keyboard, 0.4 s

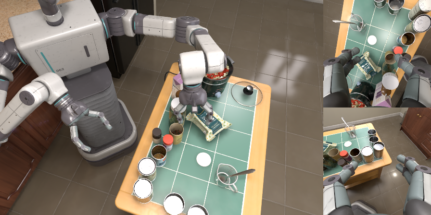R -220 725 340, 63 60 -49, -59 -4 -80, 89, tips 0 -54 145, 12 53 147, -12 53 147. L 126 716 405, 14 95 -26, -99 16 4, 79, tips 0 49 145, 12 -47 147, -12 -47 147. Camera 999, 1 84 54, 100 -1 0

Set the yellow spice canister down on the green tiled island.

L> d1 r3 s1 k1 q1
